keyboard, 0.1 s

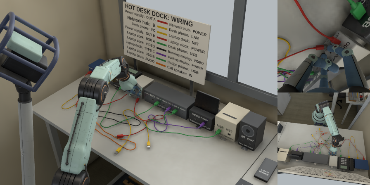R -98 1136 1578, 28 93 25, 62 -37 69, 28, tips 0 29 102, 17 10 147, -16 10 147. Base. Camera 1179, -4 58 81, 100 7 0

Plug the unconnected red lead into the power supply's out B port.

> a2 r1 s3
